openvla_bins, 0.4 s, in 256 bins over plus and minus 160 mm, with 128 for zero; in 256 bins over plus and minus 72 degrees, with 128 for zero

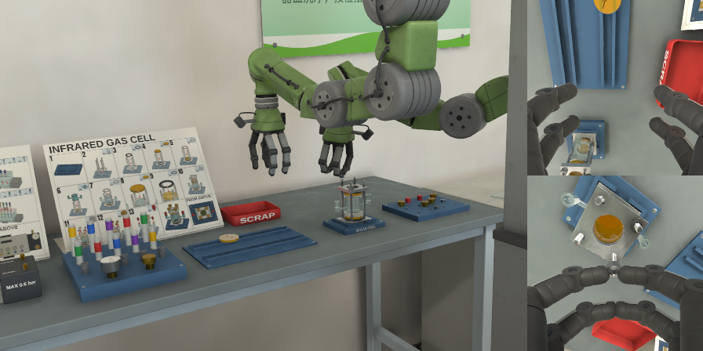R 188 -1 1496, -6 96 28, -48 22 -85, 6, tips 19 -12 131, 18 10 131, -18 6 129, -18 -6 129. L 16 -23 1448, 5 97 22, -45 -17 88, 74, tips 19 45 146, 18 -45 147, -18 -45 146, -18 45 146. Base. Camera 467, -5 -98 -21

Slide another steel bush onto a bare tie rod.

128 141 131 128 128 129 0 128 128 128 128 128 128 128 128 128 128 128 128 128 128 128 128 128 128 150 128 128 128 128 128 128 128 128 128 128 128 128 128 128 128
